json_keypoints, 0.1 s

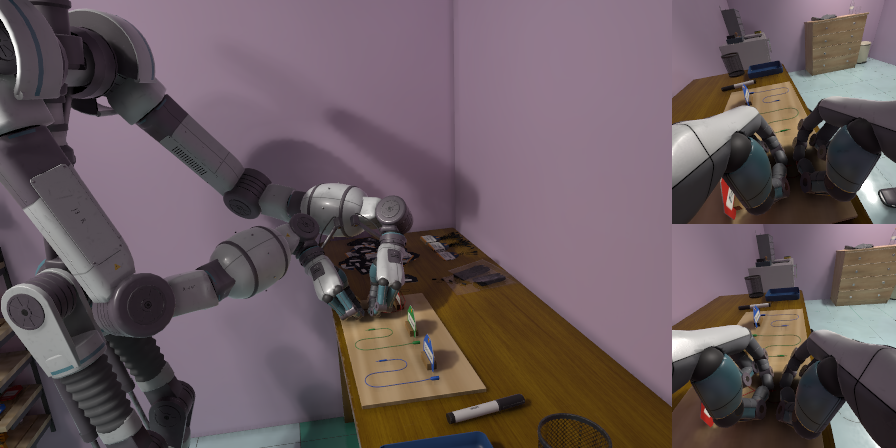R 578 56 8, 58 1 -81, -4 -100 -3, 0, tips 23 49 132, 30 68 137, 9 56 77. L 608 60 8, -37 -9 -92, -27 96 1, 0, tips 21 -49 133, 28 -65 137, 9 -56 78. Base. Camera 622 -949 535, -8 96 -28, 99 6 -8
{"right": {"points": [508.7, 55.6, 105.6, 578.7, 66.2, 8.3, 577.9, 46.2, 7.6], "thumb": [23.2, 48.8, 132.4], "index": [29.6, 68.0, 137.0], "middle": [8.7, 55.8, 77.3]}, "left": {"points": [653.0, 71.4, 118.5, 605.7, 69.9, 7.8, 611.0, 50.6, 7.6], "thumb": [20.9, -49.5, 132.5], "index": [28.0, -65.0, 136.6], "middle": [8.8, -56.0, 77.8]}, "base": [0.0, 0.0, 0.000]}

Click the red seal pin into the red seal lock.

{"right": {"points": [508.6, 55.5, 104.0, 578.6, 66.1, 6.6, 577.8, 46.1, 5.9], "thumb": [26.4, 64.0, 124.4], "index": [30.6, 51.0, 125.0], "middle": [8.7, 56.4, 77.9]}, "left": {"points": [652.7, 71.7, 116.4, 605.1, 70.2, 5.8, 610.5, 50.9, 5.5], "thumb": [26.9, -68.5, 121.5], "index": [32.0, -45.0, 121.6], "middle": [8.8, -55.3, 78.5]}, "base": [0.0, -0.2, 0.000]}
